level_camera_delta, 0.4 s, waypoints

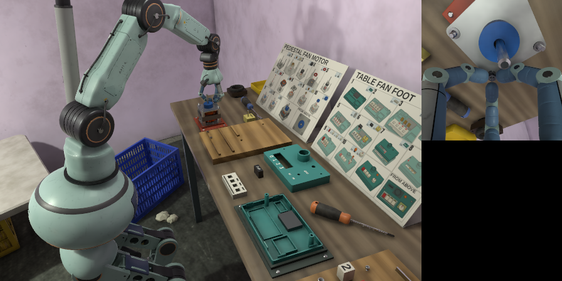R -38 549 1291, 0 100 0, -63 0 78, 12, tips 0 -14 133, 13 8 133, -11 7 133. Base. Camera 633, -5 50 87, 100 9 0

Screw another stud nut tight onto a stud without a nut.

R500499500499494500488t500505499i495497499m505496499 B500500500
